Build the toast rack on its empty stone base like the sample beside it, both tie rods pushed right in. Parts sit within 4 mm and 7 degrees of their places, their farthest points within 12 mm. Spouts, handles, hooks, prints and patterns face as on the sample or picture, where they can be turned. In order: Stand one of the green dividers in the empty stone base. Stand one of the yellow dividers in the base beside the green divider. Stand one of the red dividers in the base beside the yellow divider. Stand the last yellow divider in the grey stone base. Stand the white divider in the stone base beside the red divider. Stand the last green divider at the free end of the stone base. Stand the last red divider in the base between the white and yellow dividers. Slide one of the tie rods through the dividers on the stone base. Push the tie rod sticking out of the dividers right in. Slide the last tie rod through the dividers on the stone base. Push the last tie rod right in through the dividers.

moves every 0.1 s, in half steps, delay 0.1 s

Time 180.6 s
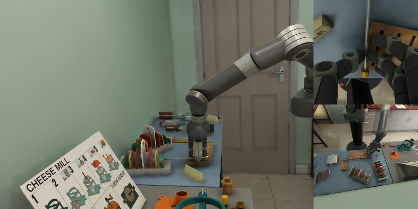C512 R535628563497598520511481597000t500488676i530521678m500511678r470530679e617514515

R466500504
R462500504e477522513
R460498505e476524514
R462500504
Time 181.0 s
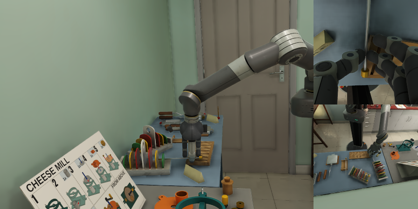C512 R527628564497598520511480597000t500488676i530521678m500511678r470530679e612518518

R461498507
R463500506
R460498505
R462498504
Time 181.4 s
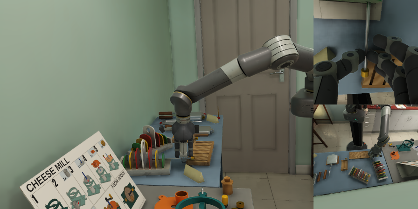C512 R519628565497598520511480597000t500488676i530521678m500511678r470530679e607522522

R463500506
R463500506
R469500504
R481498503
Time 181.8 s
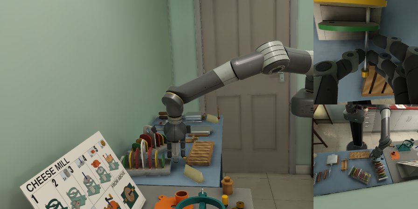C512 R511629566497598520511480597000t500488676i530521678m500511678r470530679e602526527

R491498501498500501500
hold
hold
hold
